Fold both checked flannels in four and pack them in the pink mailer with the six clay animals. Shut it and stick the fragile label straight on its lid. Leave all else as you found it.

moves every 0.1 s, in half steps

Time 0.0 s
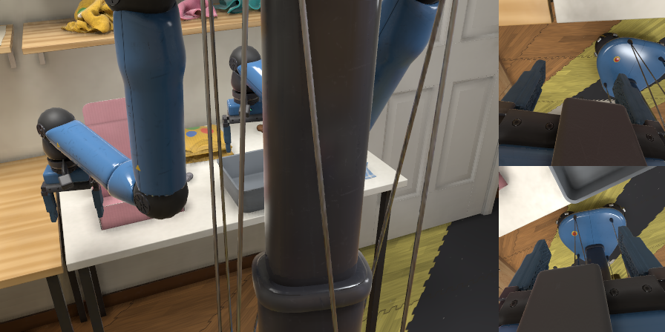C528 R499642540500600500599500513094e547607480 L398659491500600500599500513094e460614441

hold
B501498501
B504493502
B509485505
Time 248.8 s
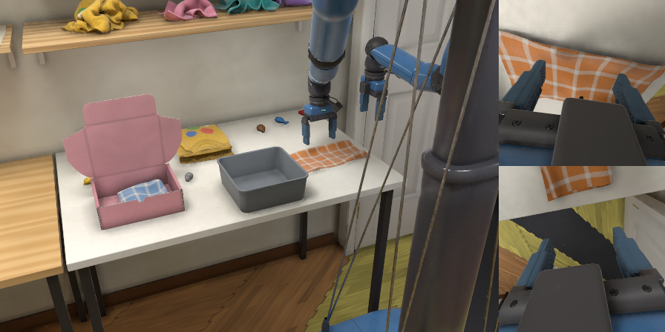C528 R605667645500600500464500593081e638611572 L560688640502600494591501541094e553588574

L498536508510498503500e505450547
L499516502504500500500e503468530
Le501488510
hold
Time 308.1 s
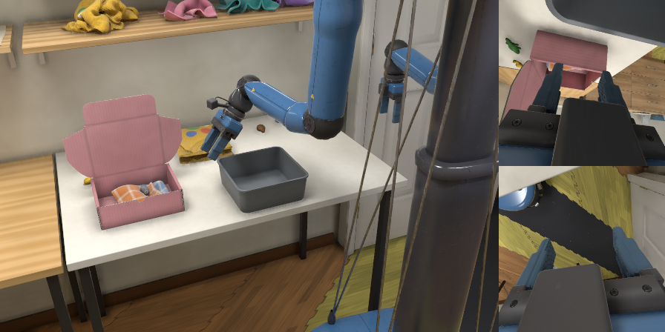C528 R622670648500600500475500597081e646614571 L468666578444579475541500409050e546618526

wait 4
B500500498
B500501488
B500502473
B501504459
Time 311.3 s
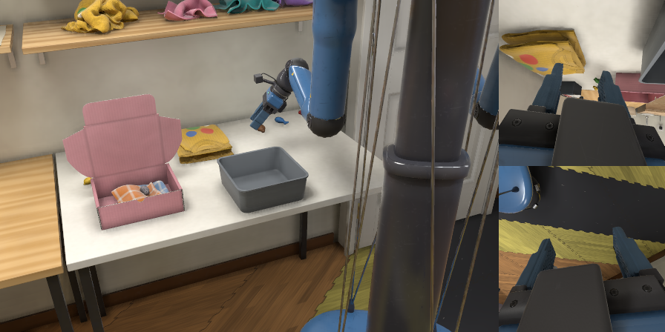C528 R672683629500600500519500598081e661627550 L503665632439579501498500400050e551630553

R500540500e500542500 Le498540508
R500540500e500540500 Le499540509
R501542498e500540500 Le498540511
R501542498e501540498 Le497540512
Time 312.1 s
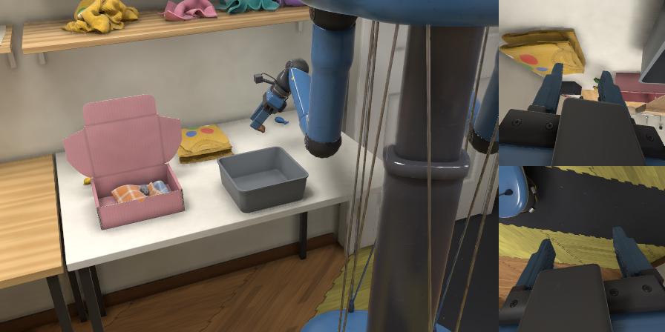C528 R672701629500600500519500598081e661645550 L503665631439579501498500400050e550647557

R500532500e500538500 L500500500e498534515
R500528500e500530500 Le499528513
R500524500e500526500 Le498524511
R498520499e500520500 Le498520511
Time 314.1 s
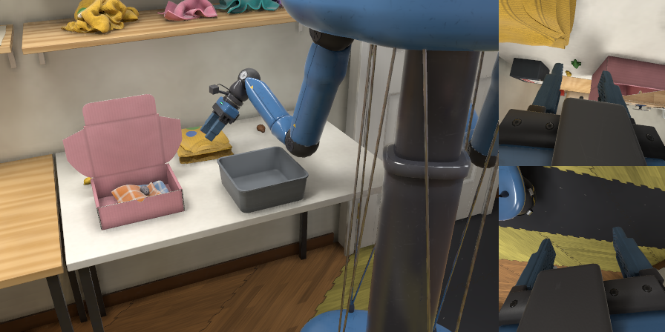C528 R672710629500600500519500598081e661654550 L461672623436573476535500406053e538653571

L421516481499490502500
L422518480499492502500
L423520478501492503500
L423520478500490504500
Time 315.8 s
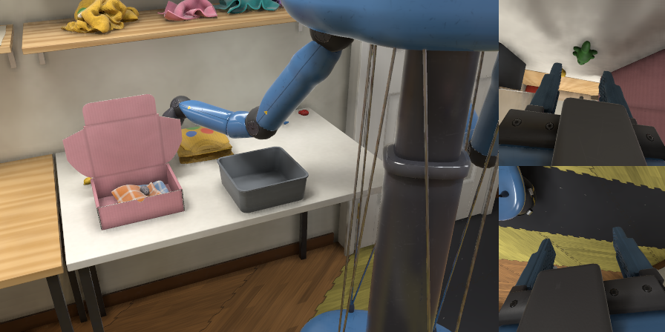C528 R672710629500600500519500598081e661654550 L408687606437571468546500411053e509641577

hold
hold
L499498502
hold
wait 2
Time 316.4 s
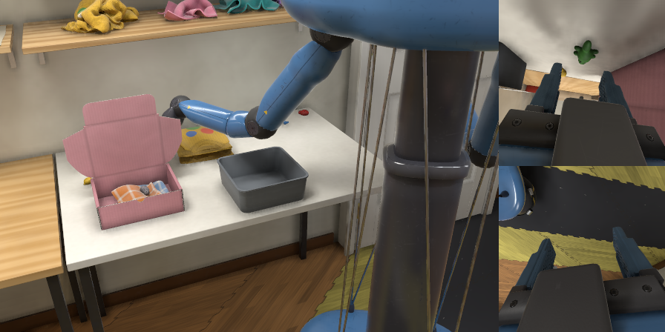C528 R672710629500600500519500598081e661654550 L408687606437571468546500411053e509640578

L493510496
L485520489
L482524487
L483526490
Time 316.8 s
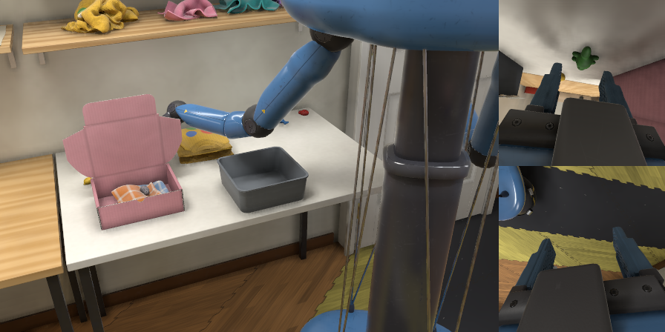C528 R672710629500600500519500598081e661654550 L405691604437571468546500411053e507639578

L483524490
L485520489
L492512493
hold
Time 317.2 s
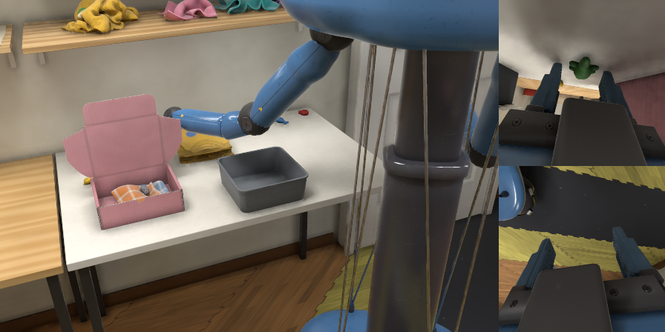C528 R672710629500600500519500598081e661654550 L402695603437571468546500411053e504637578

L500500500
L500500500498500499500
hold
hold
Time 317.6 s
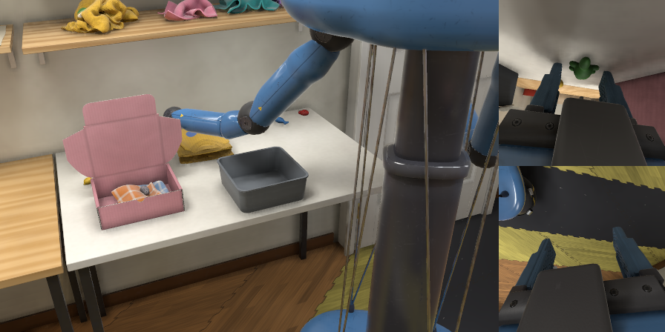C528 R672710629500600500519500598081e661654550 L402695603437571467546499411053e504637578

L500500500500500500497
L500498500500500500496
L500498500
L500500500502500501497
L500500500
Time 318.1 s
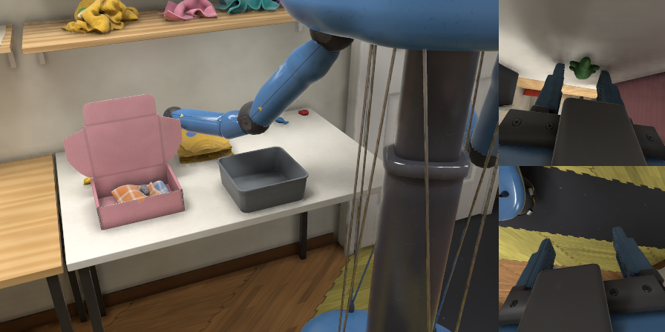C528 R672710629500600500519500598081e661654550 L402695603437571467546500411046e504637578

L500500500500500500497
hold
L500498500500500500497
hold
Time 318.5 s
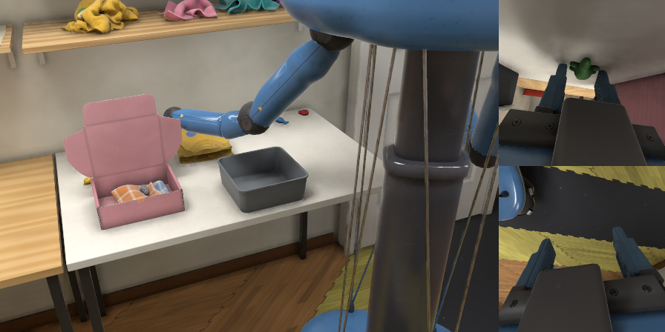C528 R672710629500600500519500598081e661654550 L402695603437571467546500411040e504637578

L501500498500500500497
hold
L500500500500500500497
hold
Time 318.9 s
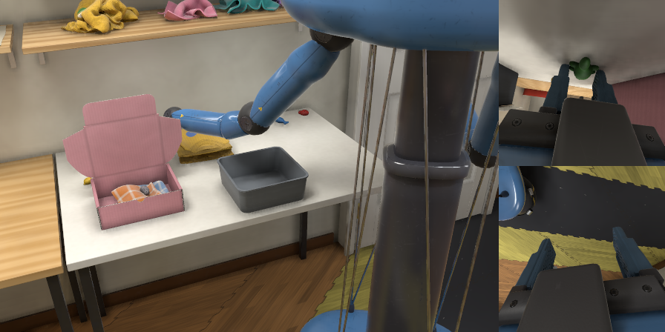C528 R672710629500600500519500598081e661654550 L402695603437571467546500411034e504637578

L500498500500500500497
hold
L500500500500500500497
hold
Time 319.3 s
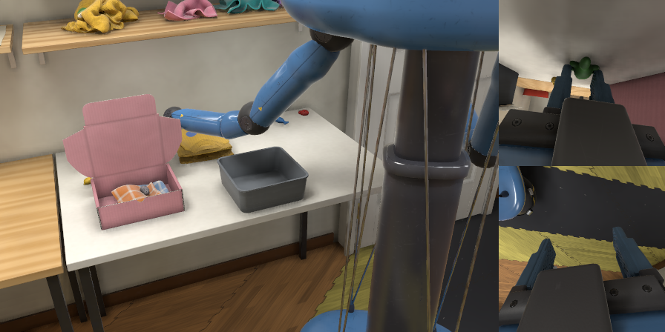C528 R672710629500600500519500598081e661654550 L402695603437571467546500411028e504637578

L500498500500500500497
hold
L501500498500500500497
hold
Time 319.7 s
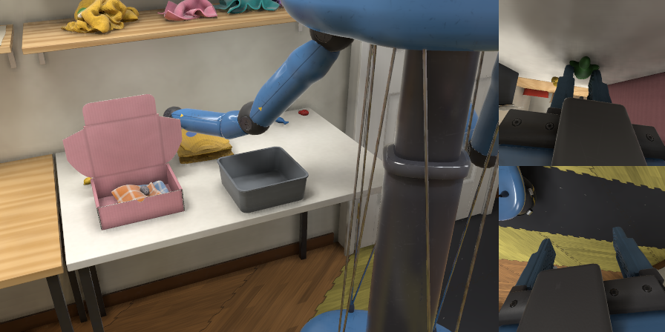C528 R672710629500600500519500598081e661654550 L402695603437571467546500411023e504637578

L500500500500500500497
hold
hold
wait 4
L510484506
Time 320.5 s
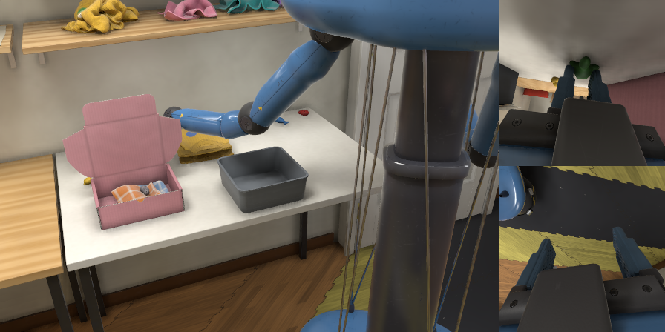C528 R672710629500600500519500598081e661654550 L403695603437571467546500411022e504637578

L522466510
L535456516
L546454520
L557458526500502500500
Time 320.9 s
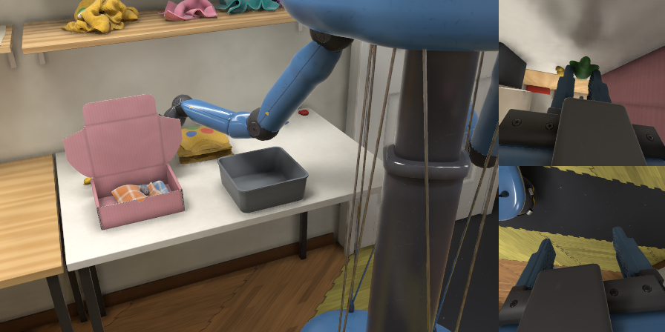C528 R672710629500600500519500598081e661654550 L411685607437571468545500411022e511641577

L564466528500504500500
L571474530
L573478529499502502500
L576478528500502500500
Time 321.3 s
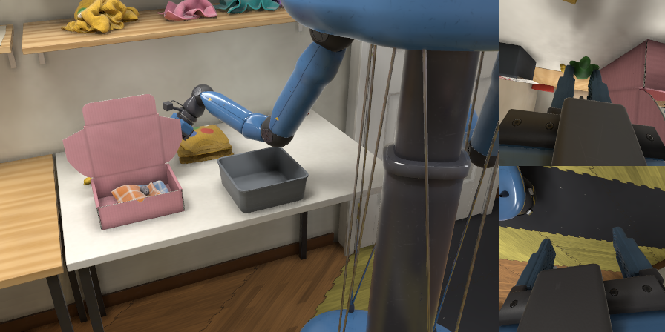C528 R672710629500600500519500598081e661654550 L427679614436570470543500410022e520647576

L576478524498502499500
L573478517498504499500
L572478512
L574474497501504498500
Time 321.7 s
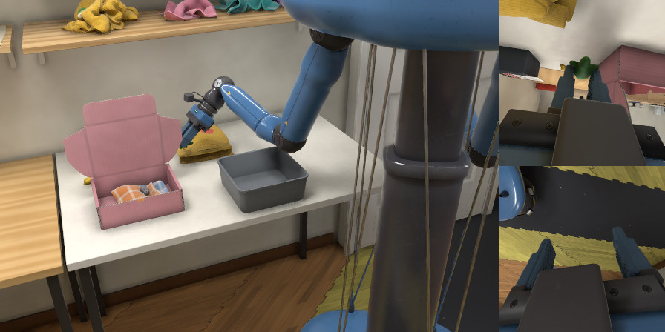C528 R672710629500600500519500598081e661654550 L444674617435571471540500409022e529650574

L578472481501504498500
L577474467499504497500
R501500498 L569474453500504496500
L551478444
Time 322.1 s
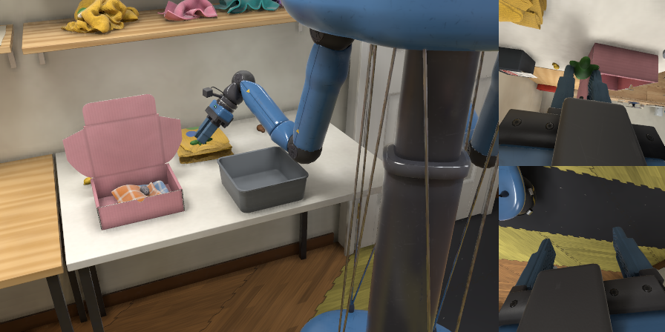C528 R672710629500600500519500598081e661654550 L460668609436572475537500407022e539655564

L531484439501502498500
L510488432500502496500
L496490424
L488492417501498498500
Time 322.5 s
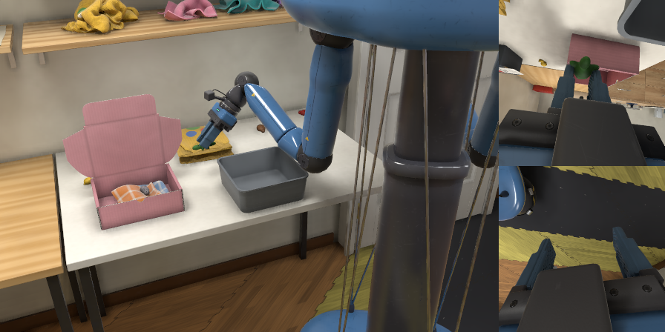C528 R672710629500600500519500598081e661654550 L462666593437574476536500407022e545657554

L483492414501498498500
L477494420499500497500
L470496429499500497500
L461500440
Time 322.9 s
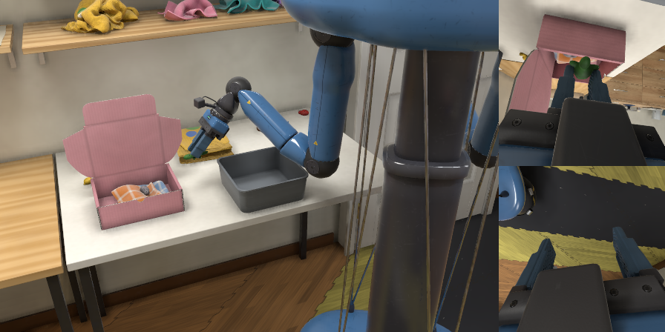C528 R672710629500600500519500598081e661654550 L456664576439576476536500407022e549658549

L451506448501500498500
L438510452501500498500
L430512454
L426516459499500497500
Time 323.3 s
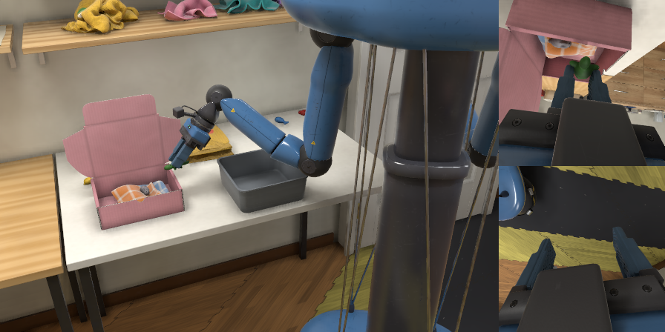C528 R672710629500600500519500598081e661654550 L442667566440577477536500407022e544657550

L427518462
L431524467501500498500
L437534470502500497500
L442546476502500497500
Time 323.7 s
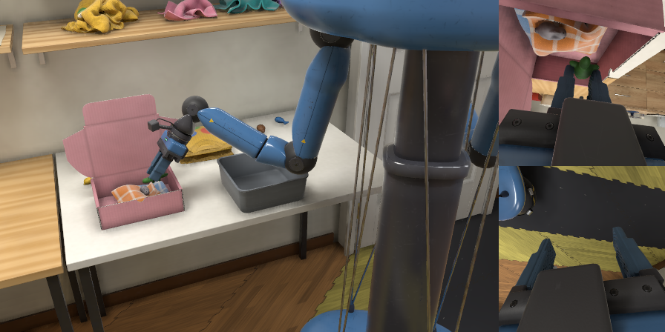C528 R672710629500600500519500598081e661654550 L427674558442579478536500407022e534656551

L449556480502500497500
L464554486
L479544492
L488536497500500500500
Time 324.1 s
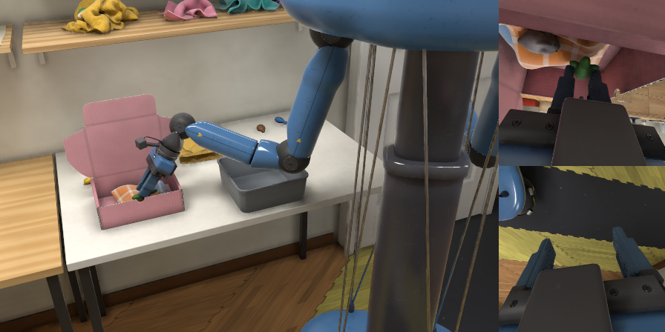C528 R672710629500600500519500598081e661654550 L420685555444580478536500407022e529655551

L492528498
L496520500
L497514501
L500508500
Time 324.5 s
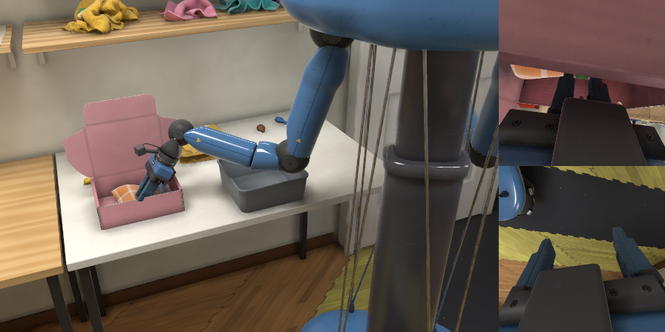C528 R672710629500600500519500598081e661654550 L419689555444580478536500407022e529655551

hold
hold
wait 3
L500498500500500500508
hold
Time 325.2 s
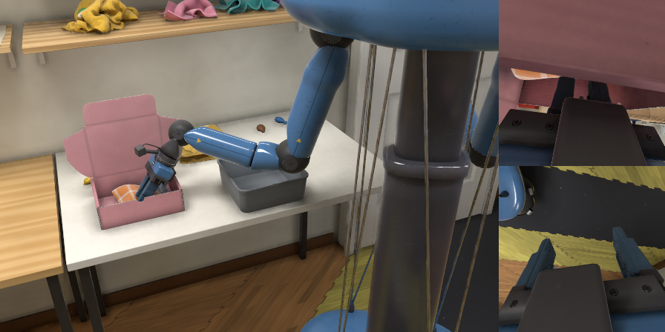C528 R672710629500600500519500598081e661654550 L419689555444580478536500407022e529655551

L502494501501498498513
L505478503
L511460504501500498504
L523444509505498499500
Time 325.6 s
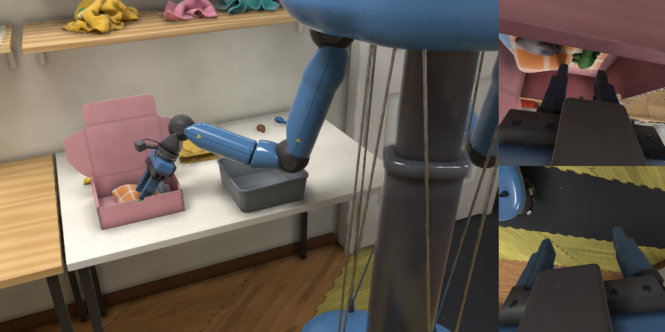C528 R672710629500600500519500598081e661654550 L420684556445580478537500407037e529654551

L533434515509496496503
L545434522515492495500
L556438528521486496503
L564448537523484497500
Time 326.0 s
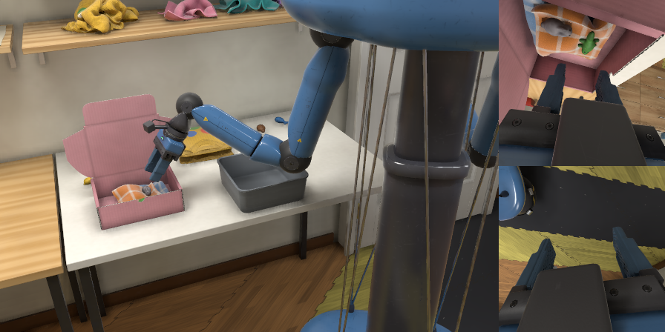C528 R672710629500600500519500598081e661654550 L430670560448584484543510410043e531655552

L568456542525484496500
L567470544526482495500
L563482546526480495504
L561488550527478493500
